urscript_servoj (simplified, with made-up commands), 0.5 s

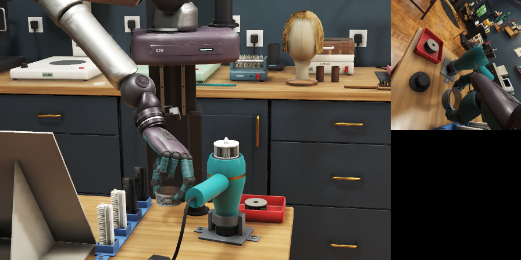R joints 58 85 46 111 9 -21 -118, 509 -18 66, 26 -16 -95, 66 75 5, 48, tips 15 13 125, 24 77 125, 6 76 125, -10 43 55, -22 42 51. Torso joints 850. Base. Camera 1663 -14 497, -97 4 -25, 5 100 -2
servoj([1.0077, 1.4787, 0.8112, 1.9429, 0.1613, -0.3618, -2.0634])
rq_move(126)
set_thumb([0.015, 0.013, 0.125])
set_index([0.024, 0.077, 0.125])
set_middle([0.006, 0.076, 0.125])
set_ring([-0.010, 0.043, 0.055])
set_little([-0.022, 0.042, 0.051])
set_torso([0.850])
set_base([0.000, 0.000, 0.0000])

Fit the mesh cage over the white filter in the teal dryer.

servoj([0.9306, 1.0388, 0.8591, 2.0259, 0.3096, -0.0685, -1.9609])
rq_move(166)
set_thumb([0.015, 0.025, 0.123])
set_index([0.024, 0.071, 0.125])
set_middle([0.006, 0.070, 0.124])
set_ring([-0.010, 0.044, 0.055])
set_little([-0.021, 0.042, 0.051])
